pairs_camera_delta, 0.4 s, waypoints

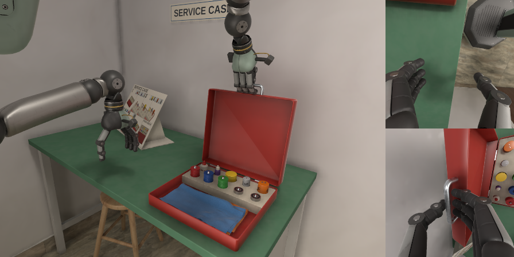R 203 -149 847, 31 67 67, -51 72 -47, 8, tips 0 -13 145, 23 12 147, 0 12 146, -23 12 147. L -260 77 827, -3 95 31, -61 23 -76, 99, tips 0 59 145, 23 -57 147, 0 -58 147, -23 -58 147. Base. Camera 481, 2 -95 -31

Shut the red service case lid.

R: position x=-9 y=+0 z=-13 rotation rx=+0.4 ry=-0.1 rz=+0.3 grip=-1 thumb thumb_x=+0 thumb_y=+0 thumb_z=+0 index index_x=+0 index_y=+1 index_z=+0 middle middle_x=+0 middle_y=+0 middle_z=+0 ring ring_x=+0 ring_y=-1 ring_z=+0 | L: position x=+0 y=+0 z=+0 rotation rx=+0.2 ry=-0.5 rz=+0.0 grip=+1 thumb thumb_x=+0 thumb_y=+0 thumb_z=+0 index index_x=+0 index_y=+0 index_z=+0 middle middle_x=+0 middle_y=+0 middle_z=+0 ring ring_x=+0 ring_y=+0 ring_z=+0 | base forward=+0 left=+1 turn_left=+0.0
